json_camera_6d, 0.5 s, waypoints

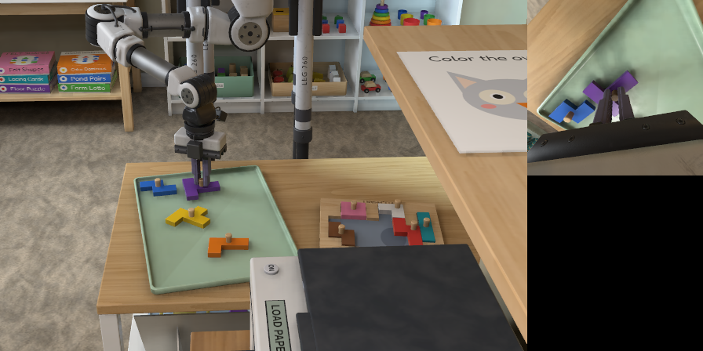R -145 9 1720, -1 87 49, 95 15 -26, 12. Base. Camera 903, 1 -87 -50
{"arm": {"position": [-0.145, 0.009, 1.720], "rotation": [0.297, -0.466, 0.834, 0.955, 0.150, -0.256], "gripper": 0.012}, "base": [0.000, 0.000, 0.000]}

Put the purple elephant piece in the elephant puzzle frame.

{"arm": {"position": [-0.134, -0.037, 1.689], "rotation": [0.398, -0.448, 0.800, 0.917, 0.200, -0.344], "gripper": 0.000}, "base": [0.000, 0.000, 0.000]}
